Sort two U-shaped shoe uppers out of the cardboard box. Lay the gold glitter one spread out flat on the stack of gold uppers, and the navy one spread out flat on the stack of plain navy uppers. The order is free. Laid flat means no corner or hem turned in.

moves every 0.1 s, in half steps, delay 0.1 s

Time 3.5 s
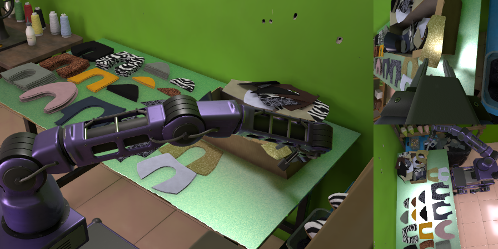C532 R570704531486571569560562449038e498634467

R494524517501508507500
R494516514500506506500
R497510508500504503500
hold
hold
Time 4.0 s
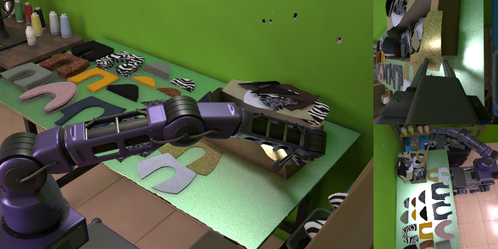C532 R569709534486570570553565446038e498636468

R500500500500500500462
hold
hold
hold
hold
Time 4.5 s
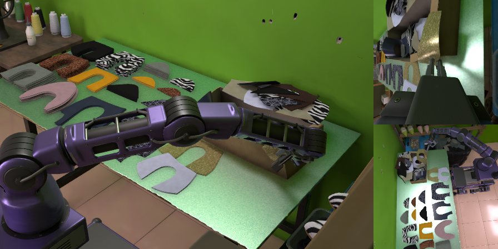C532 R569709534486570571553565446002e498636468

R500500500
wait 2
R499484501
R497466503
R494446506500498500500
R491434511499494501500
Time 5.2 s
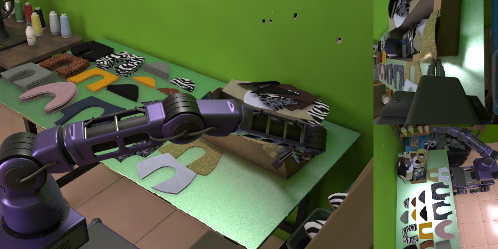C532 R569705535486570571553565446002e497633468

R484424521499492501500
R476422532499492499500
R467422541499490499500
R462422549500488500500
R456422552499488501500
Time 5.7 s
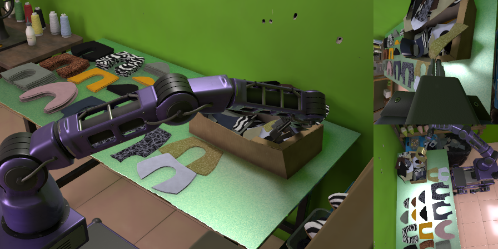C532 R563685542482571568557564449002e493622472

R450424549497486500500
R445424547499486499500
R440428542500486500500
R436430538500486500500
R431434535497486500500
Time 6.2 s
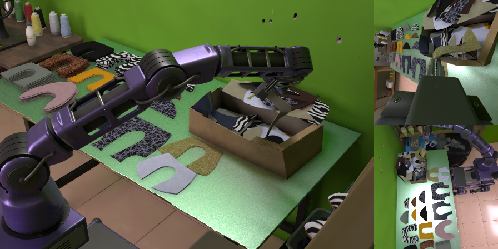C532 R547662556472572564564563457002e484608479

R422440532497486500500
R415450531499486499500
R409466528500488500500
R405480527500490500500
R401496525500490500500
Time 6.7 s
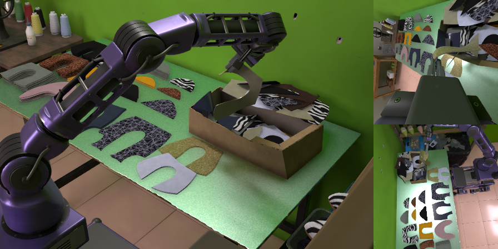C532 R524649564466573560569563464002e470591480

R401508522499492499500
R402516521497494500500e443456500
R401520520499494501500e445462501
R405528518500494500500
R409534517
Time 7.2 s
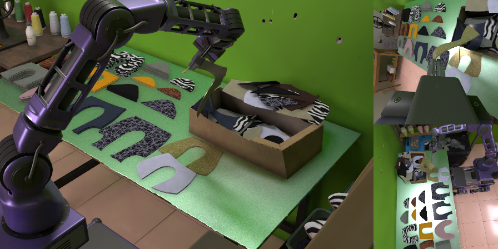C532 R497652570462573557571562468002e456579479

R419544515500496500500
R432550514
R455544511
R475532506
R489516503
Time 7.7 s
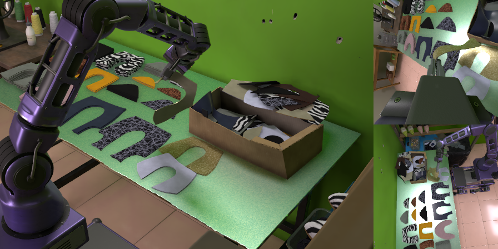C532 R479663574461573556572562469002e451577480

hold
hold
R500500500
hold
hold
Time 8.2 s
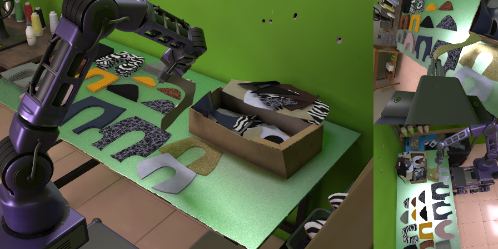C532 R478665574461573556572562469002e451577480

hold
hold
hold
hold
hold
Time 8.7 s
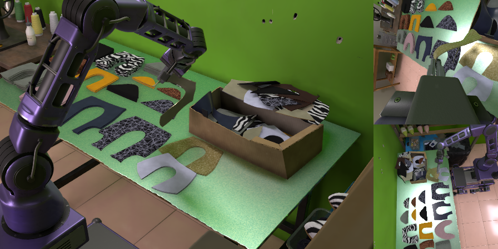C532 R478665574461573556572562469002e451577480

hold
hold
hold
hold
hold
